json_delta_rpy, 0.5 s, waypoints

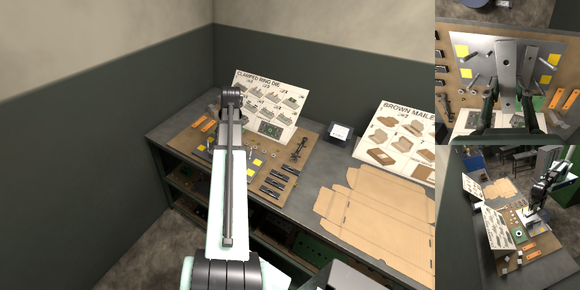R 354 -503 152, 0 0 -100, 99 12 0, 30. Base. Camera 2 101 792, 41 -59 -70, -83 -56 0

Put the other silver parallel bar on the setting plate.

{"arm": {"position": {"x": -52.2, "y": -13.7, "z": -23.4}, "rotation": {"roll": -0.2, "pitch": 0.2, "yaw": -7.2}, "grip": 0.20}}
